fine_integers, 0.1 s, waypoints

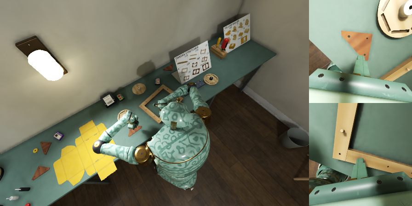R 380 -86 821, 0 0 -100, 68 -73 0, 0. L 415 189 854, 0 0 -100, 68 -74 -1, 0. Base. Camera -107 198 1999, 47 -21 -86, -53 -84 -9
38021,-8599,82087,-29204,-11561,-25,0,41498,18922,85419,-29225,-11356,45,0,0,0,0

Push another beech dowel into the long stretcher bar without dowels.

38265,-9616,83217,-29225,-11527,-10,50,41480,18864,85542,-29159,-11544,2,0,36,13,-1
